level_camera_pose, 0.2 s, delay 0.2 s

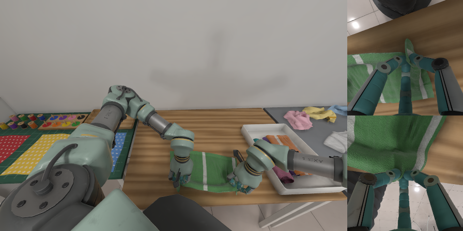R 281 591 242, 0 100 1, 95 1 -32, 3, tips 0 -18 146, 6 1 145, -3 -1 145. L 33 593 268, 1 99 -13, -97 -2 -25, 2, tips 0 17 147, 4 -1 148, -6 -2 149. Base. Head 37 39. Camera 1441, 0 63 77, 100 0 0
R570648311500600501595501468003t500500500i500500500m500500500 L508648317501599487403498475002t500500500i500500500m500500500 B500500500 E500500

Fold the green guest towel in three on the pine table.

R569654306500600501594500466010t500514492i480491485m519492486 L507654313501599485402497478019t500482491i474513480m529514478
